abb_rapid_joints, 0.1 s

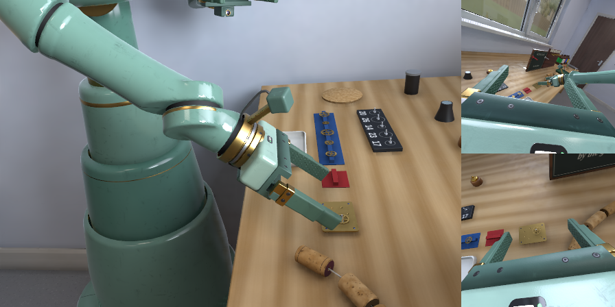R joints -19 12 6 72 57 -2 137, 315 -390 62, 77 -14 -62, -16 -99 3, 110. L joints -22 2 -10 94 120 -67 93, 276 7 264, 41 -91 1, -90 -40 15, 110. Torso joints 511. Camera 178 -866 401, 3 88 -48, 99 -9 -10
T_ROB_R: MoveAbsJ [-19.2,11.7,6.2,71.5,56.8,-1.8,137.5], vmax, fine, tool0;
T_ROB_R: g_MoveTo 110.0;
T_ROB_L: MoveAbsJ [-21.7,2.1,-10.3,93.7,120.2,-67.3,93.1], vmax, fine, tool0;
T_ROB_L: g_MoveTo 110.0;
Set_torso [511.4];

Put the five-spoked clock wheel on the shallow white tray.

T_ROB_R: MoveAbsJ [-18.5,10.3,7.5,71.8,56.9,-5.1,137.9], vmax, fine, tool0;
